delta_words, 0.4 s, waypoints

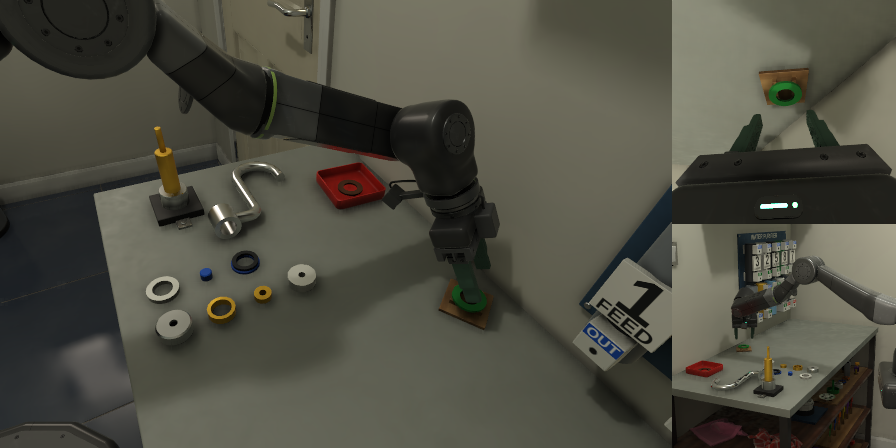R 234 414 375, 45 87 -23, 45 0 89, 61. Base. Camera 481, 5 66 75, 100 -7 0

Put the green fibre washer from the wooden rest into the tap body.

R right 5 down 40 away 2 tipaway 0 B500500500
